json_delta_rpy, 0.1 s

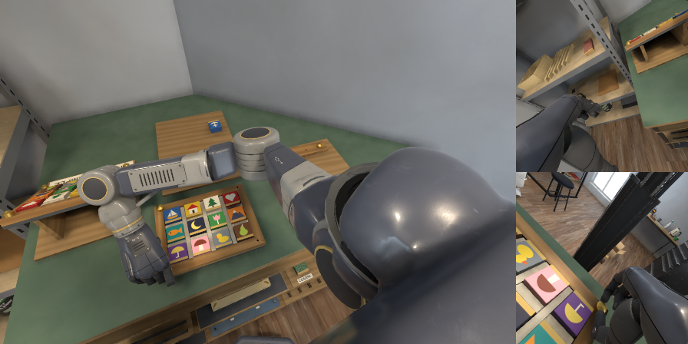R 370 -31 27, -7 0 -100, -99 14 7, 6, tips 17 32 107, 18 61 109, 6 45 64, -10 43 57, -21 42 52. L 373 342 204, 0 0 -100, -100 0 0, 96, tips 15 12 123, 21 -106 124, 4 -106 125, -13 -107 122, -28 -104 102. Base. Head -43 49. Camera 91 -51 590, 48 -45 -75, -68 -73 0

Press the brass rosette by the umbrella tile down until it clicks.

{"right": {"position": {"x": 0.5, "y": -1.0, "z": 10.7}, "rotation": {"roll": 0.0, "pitch": 0.1, "yaw": -0.3}, "grip": 0.10, "thumb": {"thumb_x": 0.0, "thumb_y": -1.5, "thumb_z": 0.4}, "index": {"index_x": 0.0, "index_y": 1.5, "index_z": -0.8}}}
